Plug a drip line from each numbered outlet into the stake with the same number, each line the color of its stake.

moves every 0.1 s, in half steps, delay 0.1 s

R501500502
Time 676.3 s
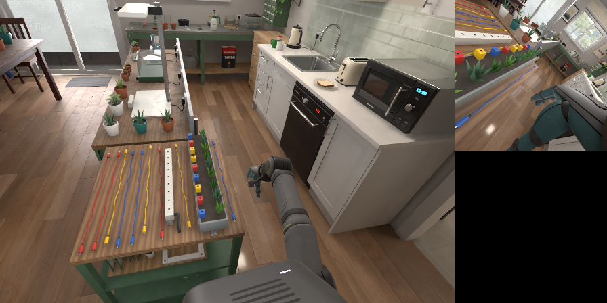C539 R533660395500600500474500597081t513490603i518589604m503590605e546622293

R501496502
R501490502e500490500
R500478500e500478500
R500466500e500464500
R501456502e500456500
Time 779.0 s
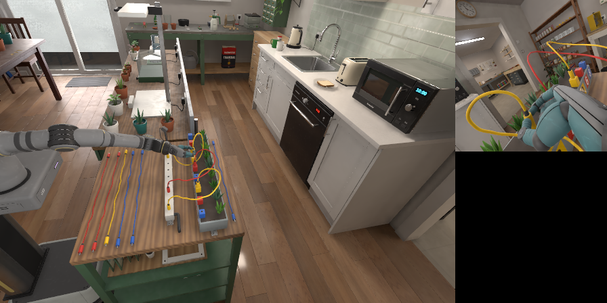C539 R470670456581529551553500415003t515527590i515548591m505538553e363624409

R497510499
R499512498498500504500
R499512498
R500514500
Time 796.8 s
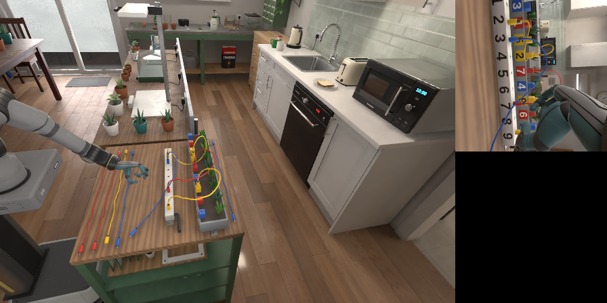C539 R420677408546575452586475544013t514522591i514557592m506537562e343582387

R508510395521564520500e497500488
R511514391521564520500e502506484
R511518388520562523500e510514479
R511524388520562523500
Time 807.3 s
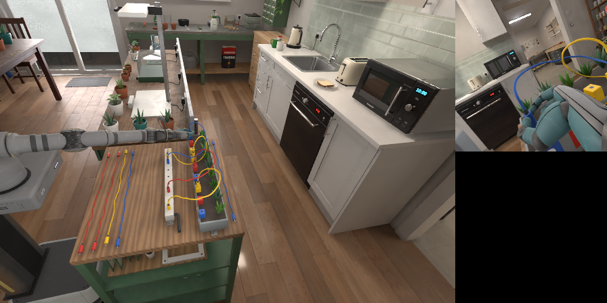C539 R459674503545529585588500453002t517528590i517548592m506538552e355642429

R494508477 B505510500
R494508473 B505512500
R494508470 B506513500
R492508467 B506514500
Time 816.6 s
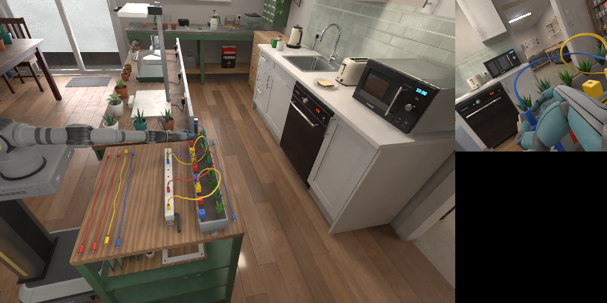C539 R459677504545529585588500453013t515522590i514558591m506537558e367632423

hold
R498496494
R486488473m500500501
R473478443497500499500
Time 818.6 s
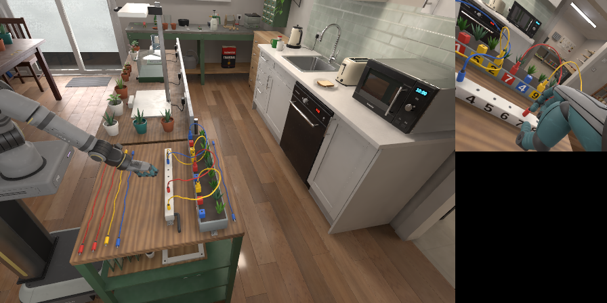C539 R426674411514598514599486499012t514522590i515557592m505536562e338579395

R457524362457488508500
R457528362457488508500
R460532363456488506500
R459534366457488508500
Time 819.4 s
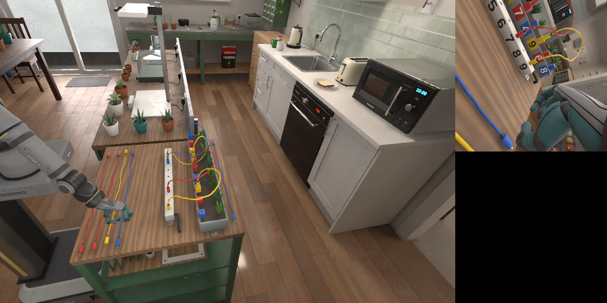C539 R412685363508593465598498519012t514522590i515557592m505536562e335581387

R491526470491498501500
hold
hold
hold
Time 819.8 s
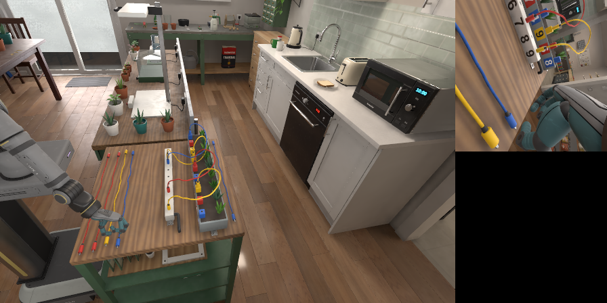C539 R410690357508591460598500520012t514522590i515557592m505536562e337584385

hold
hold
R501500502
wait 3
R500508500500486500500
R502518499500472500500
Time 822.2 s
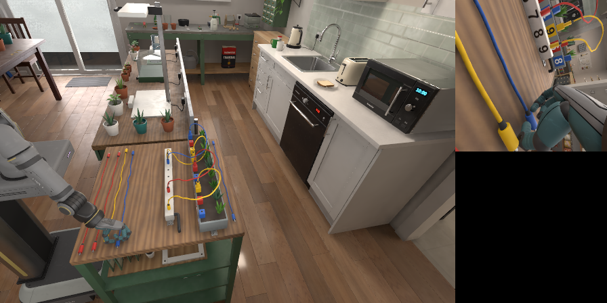C539 R411701356510591461597499523012t514522590i514557592m505536562e341591380

hold
Rt500503500i500496499
Rt501505500i501494499
hold
R500500500i500495500
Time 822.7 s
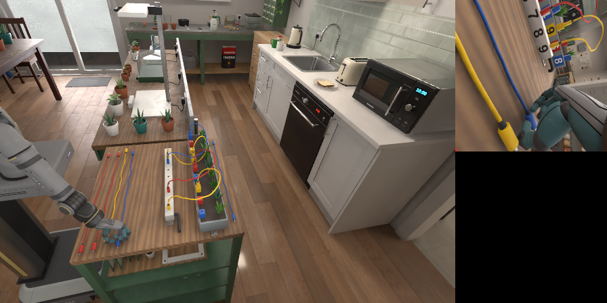C539 R411701356510591461597499523009t514524590i514555592m505536562e341591380

Rt500501500i501495500
Rt500501500i501495500
Rt499500500i500500499
Rt500503498i500496497m500500499
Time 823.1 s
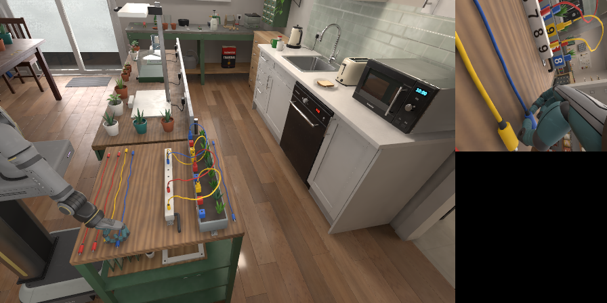C539 R411701356510591461597499523004t515527590i515550592m505536562e341591380

Rt501508496i502491495m500500497
Rt502512493i503487493
R501494502m500500497
R504468502t501514493i502487493m500500497
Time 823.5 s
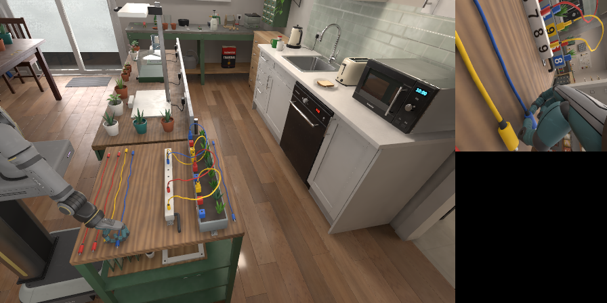C539 R411701356510591461597500523002t515528590i516549591m505536560e341591380

R509434506
R525398515504502499500m500500497
R541376525511504498500i502486492
R561370540522512493500
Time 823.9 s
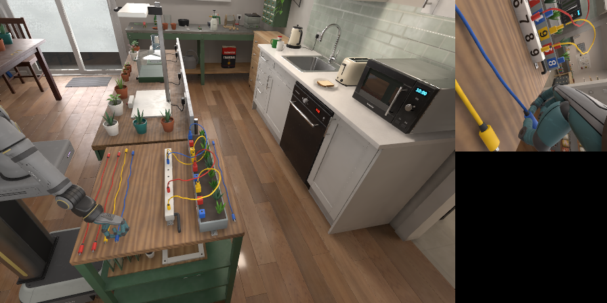C539 R412692357510592461597499523001t514528590i517548592m505537557e337586383

R574378551533518487500t503514493m500500498
R582392567544526482500
R586408577551528480500
R585424585556530476500m500501499
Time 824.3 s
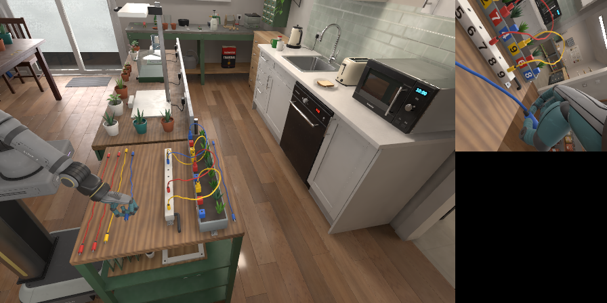C539 R424670366513596476599490512001t514528590i516548592m505537554e331580384

R577442588558532475500
R566458590558532475500
R560468592558532475500
R551480593558532475500
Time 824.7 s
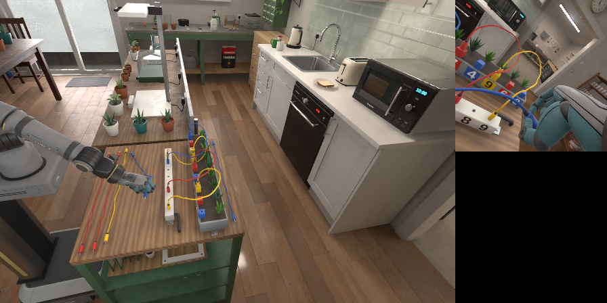C539 R438658382525597507596476487002t515528590i516548592m505537553e334581386

R543490594558532475500
R532500597558532475500
R523508598556532476500
R514518602557532478500
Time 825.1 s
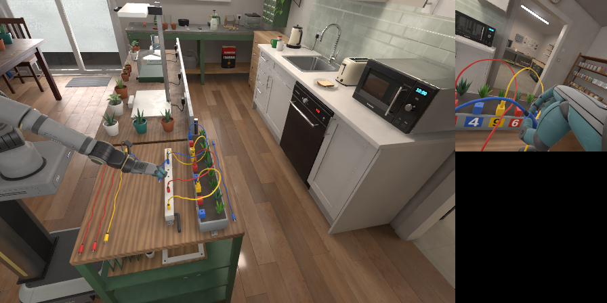C539 R447655400543584533587472459002t515528590i516548592m505537553e338582389

R507524602557532478500
R496534604559532477500
R487544606558534475500
R477560608558534475500
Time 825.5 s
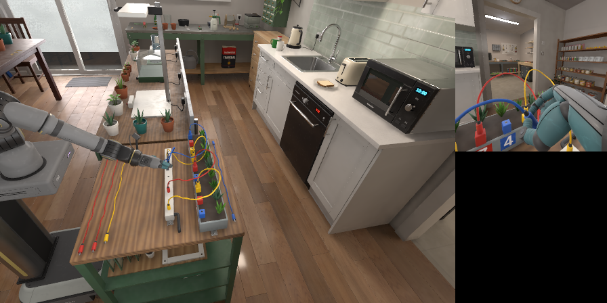C539 R449659419561562549573480434002t515528590i516548592m505537553e344587389

R468574609555532477500
R461586599545524481500
R461592585531518486500
R471584556
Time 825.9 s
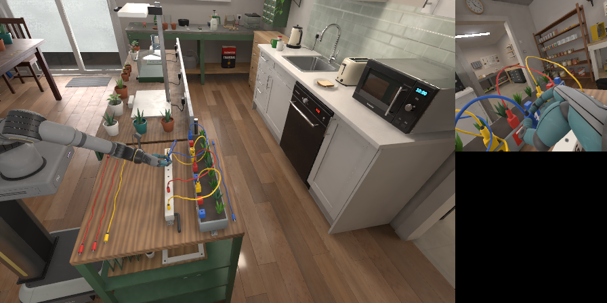C539 R445670438578536552557497418002t515528590i516548592m505537553e356603391

R481570532
R491542511
R497520502
hold
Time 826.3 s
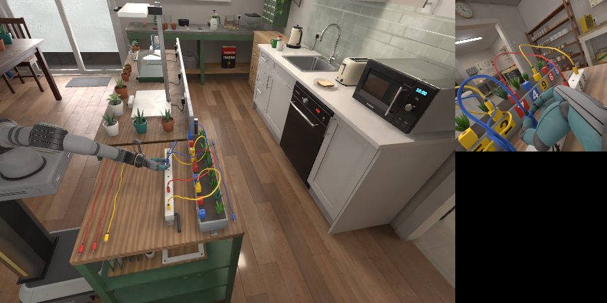C539 R440683445581529551553501415002t515528590i516548592m505537553e363615395

hold
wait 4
R499498498
hold
hold
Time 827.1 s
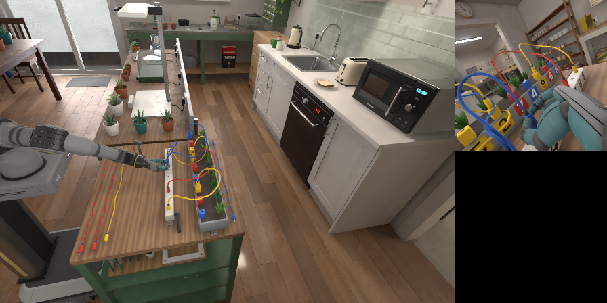C539 R440683445581530551553500415002t515528590i516548592m505537553e363616395

hold
R502506499502500496500
R502512499504500492500
R500514500
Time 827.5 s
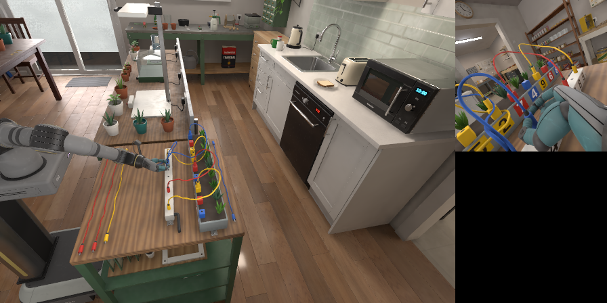C539 R440683445581529551553500415002t515528590i516548592m505537553e363616395

R500514500
R500512500
R499514498
R498514501
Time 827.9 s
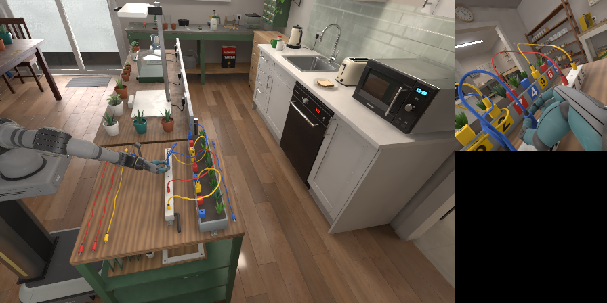C539 R441686445582526552553500415002t515528590i516548592m505537553e364619396

R498516501
hold
hold
hold
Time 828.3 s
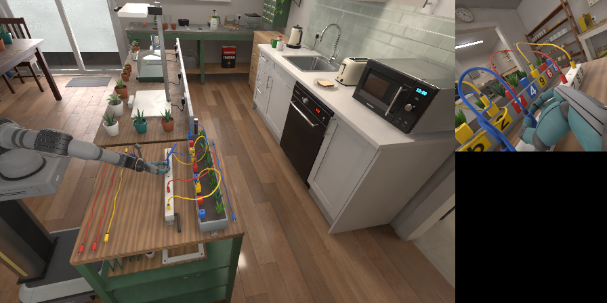C539 R440687445582525551553500415002t516529590i516548592m505537553e364620396

R499510503t501516491i503484488
R499512503t503521487i505479483
R498518504t503522486i505479482
R498522504t502522486
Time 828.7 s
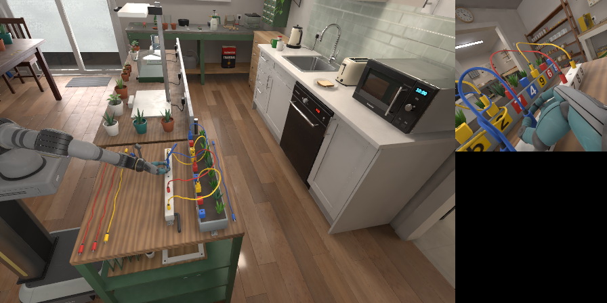C539 R441687445582525551553500415001t517529590i516548592m505537553e364621396

R497528507i505478482
R496532508
R496532508
R496526505
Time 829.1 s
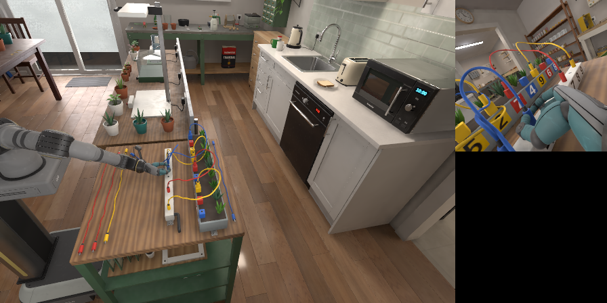C539 R441689445582525551553499415000t521530589i516548592m505537553e364622397

R496512505
R498500504
R499496503
R499494503
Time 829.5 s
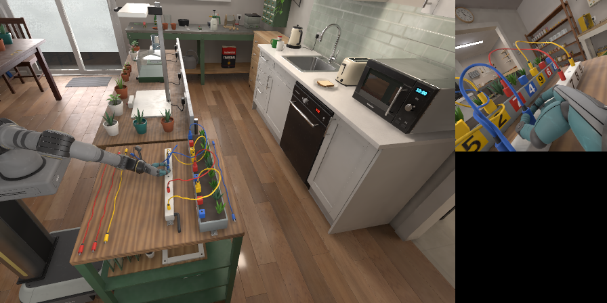C539 R440690445582525551553499415000t521530589i516548592m505538553e364622397

hold
hold
hold
R499498506
R497500507
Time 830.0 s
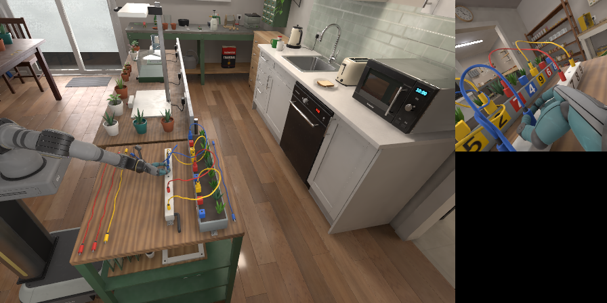C539 R440689445582526551553500415000t519530590i515549592m505538553e364621397

R497508509
R497516509
R496524508
R496530508
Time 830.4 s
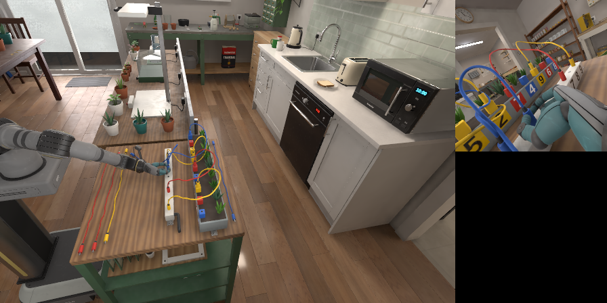C539 R440689445582525551553499415000t519531590i515549592m505538553e364622397

hold
hold
R497520507
R497514507
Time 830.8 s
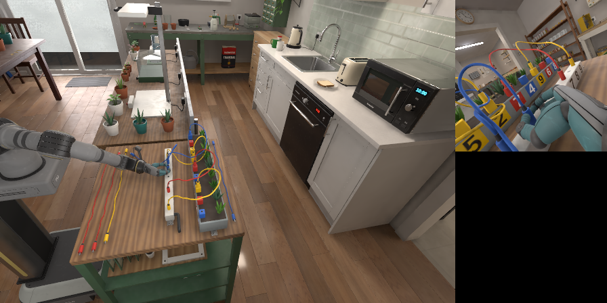C539 R440690445582524551553499415000t521531589i516549592m505538553e365623398

hold
hold
R497514507
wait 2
R497506507e499506496
R498500504
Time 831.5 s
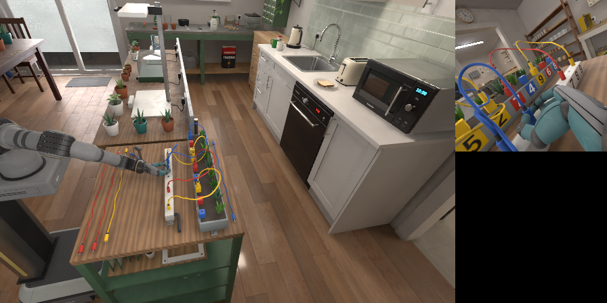C539 R440690445582525551553499415000t521531589i516549592m505538553e365622398

R498500504
hold
hold
Rt499516490i504481487
Rt499506497i501493496
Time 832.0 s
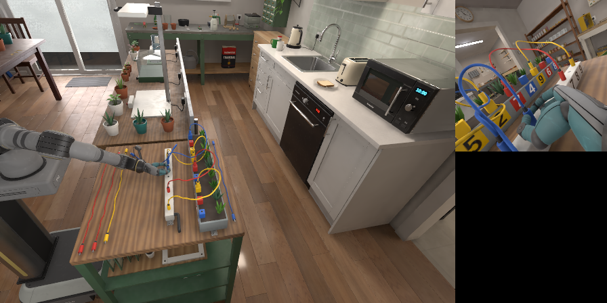C539 R440689445582526551553500415000t519531590i515549593m505538553e364622397

Rt500499500i500500501
R499502506t500499500i500501500
Rt500498500i500501500
Rt500497500i500501499
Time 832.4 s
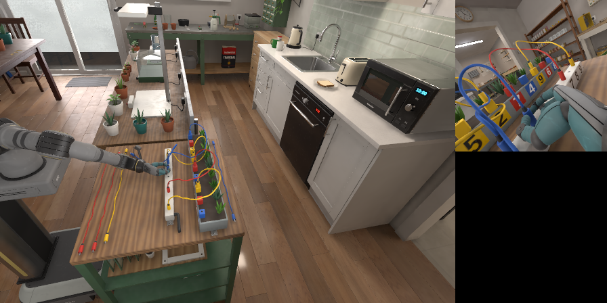C539 R440689445582526551553500415003t519529590i515551593m505538553e364622397

Rt499494501i499505499m500500501
Rt497493500i499506498m500499505
Rt496496500i499506498m500499506
Rt497498500i500502499m500499507
